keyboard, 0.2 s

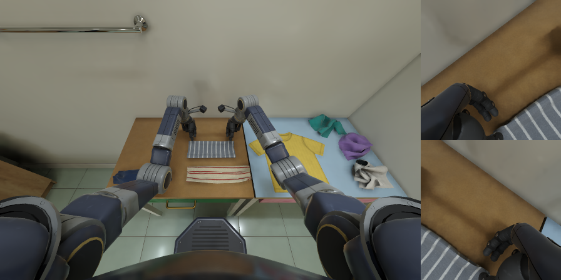R 107 615 461, -12 88 -46, -6 46 89, 24, tips 15 27 124, 24 67 126, 6 67 125, -10 41 66, -21 39 59. L -97 617 461, 9 88 -46, -5 -46 -89, 24, tips 15 -27 124, 24 -66 126, 6 -66 125, -10 -41 66, -22 -39 60. Base. Head 0 54. Camera 1448, 0 82 58, 100 0 0

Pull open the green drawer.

R> d4 r18 w1 i2 e1 l1 L> a3 r19 w1 i2 q1 j1 x1
